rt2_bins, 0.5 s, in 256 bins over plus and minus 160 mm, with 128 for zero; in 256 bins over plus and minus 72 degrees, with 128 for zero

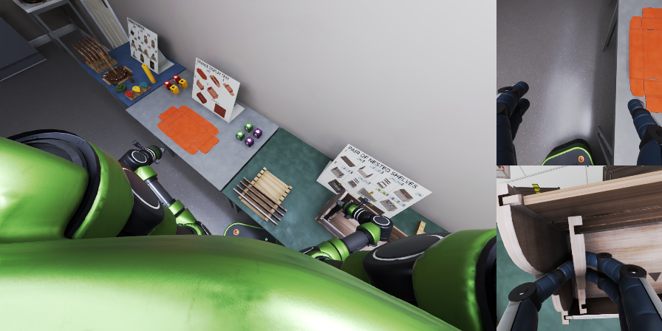R 362 -444 128, 32 -12 -94, -54 -84 -8, 5, tips 0 -12 145, 12 11 146, -12 11 146. L 343 542 314, 14 53 -84, 90 -42 -11, 126, tips 0 72 146, 12 -70 146, -12 -71 147. Base. Camera 91 13 1021, 41 9 -91, 21 -98 0

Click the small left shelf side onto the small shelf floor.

0 130 130 126 135 124 127 255 128 118 134 128 138 134 128 138 134 128 128 128 128 128 128 1 128 128 128 128 128 128 128 128 128 128 128 128
